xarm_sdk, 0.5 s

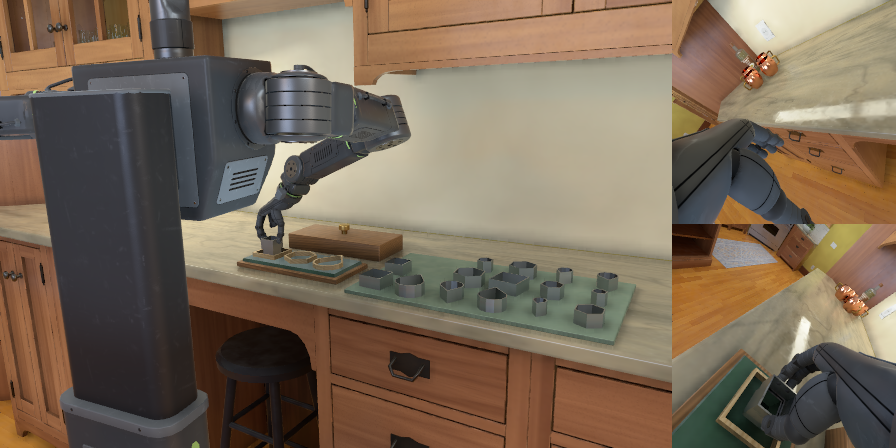R 487 119 66, -1 0 -100, 14 99 0, 34, tips 12 17 104, 19 63 105, 5 63 105, -8 36 47, -18 35 43. L 268 541 200, 0 0 -100, -71 -70 0, 81, tips 13 10 103, 18 -89 104, 3 -90 105, -11 -90 102, -24 -88 86. Base. Camera -660 -617 403, 88 42 -22, 43 -90 -3
right.set_servo_cartesian([486.5, 119.2, 65.5, -180.0, -0.5, 172.0])
right.set_gripper_position(354)
right.move_thumb(12.4, 16.8, 104.3)
right.move_index(19.5, 62.9, 105.3)
right.move_middle(5.5, 63.0, 104.9)
right.move_ring(-8.3, 35.8, 47.5)
right.move_little(-18.4, 35.3, 43.0)
left.set_servo_cartesian([268.5, 541.3, 200.4, 180.0, -0.3, -45.3])
left.set_gripper_position(850)
left.move_thumb(12.7, 10.4, 103.3)
left.move_index(17.7, -89.0, 104.3)
left.move_middle(3.3, -89.5, 105.3)
left.move_ring(-10.5, -90.1, 102.1)
left.move_little(-23.6, -87.9, 85.7)
base.move(0.0, 0.0, 0.0)

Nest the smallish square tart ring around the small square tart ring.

right.set_servo_cartesian([486.2, 119.0, 47.7, -180.0, -0.4, 172.0])
right.set_gripper_position(199)
right.move_thumb(14.6, 39.9, 98.1)
right.move_index(18.4, 50.8, 102.9)
right.move_middle(4.5, 51.8, 101.8)
right.move_ring(-8.4, 35.0, 48.1)
right.move_little(-18.2, 35.4, 43.0)
left.set_servo_cartesian([268.5, 541.3, 200.4, 180.0, -0.2, -45.3])
base.move(-0.1, 0.0, 0.0)
